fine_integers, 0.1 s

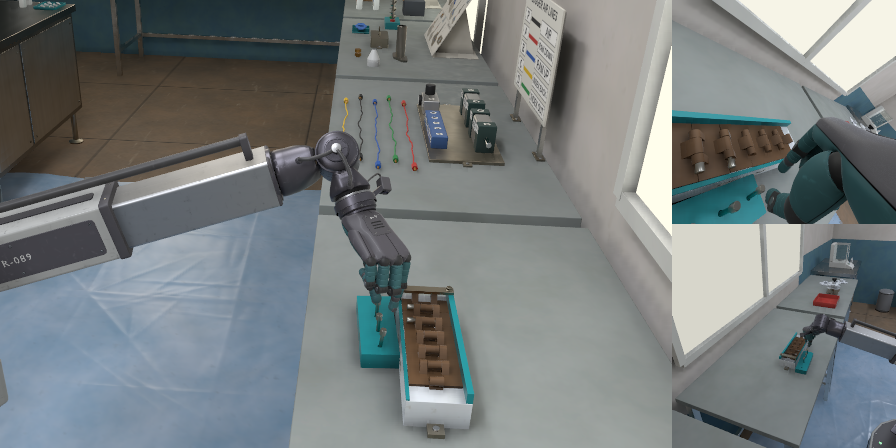R 413 -654 988, -13 -8 -99, -38 -92 12, 7, tips 15 29 122, 15 66 122, 6 37 87, -8 31 78, -18 32 71. Base. Camera -461 -1048 1583, 78 44 -44, 50 -86 4
41278,-65402,98838,29747,-6002,-1680,727,1505,2914,12224,1545,6613,12250,634,3668,8714,-843,3122,7807,-1841,3220,7063,0,0,0

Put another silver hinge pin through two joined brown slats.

40982,-65269,98787,30613,-4418,-4570,700,1518,2925,12149,1543,6630,12251,633,3658,8696,-862,3146,7712,-1780,3237,7057,4,-20,-4
